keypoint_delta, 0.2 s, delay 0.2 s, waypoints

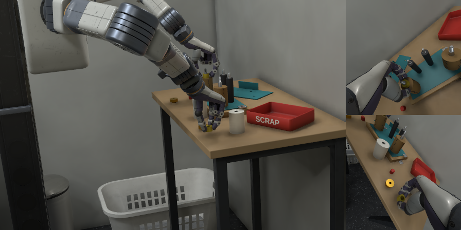R 66 510 1611, 0 100 0, 75 0 66, 14, tips 15 31 124, 24 60 126, 6 61 125, -10 43 56, -22 42 51. L 83 431 1975, 0 100 0, -97 0 -23, 29, tips 15 -24 124, 24 -69 125, 7 -69 125, -10 -40 66, -21 -39 60. Base. Camera 540, -2 28 96, 100 8 0

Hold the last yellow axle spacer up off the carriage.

R500504500510500509490500491t501512497i499493498m500495498r500500500l501499500 L499499500507500502494500498t500495500i500505500m500505500r500500500l500500500 B500500500
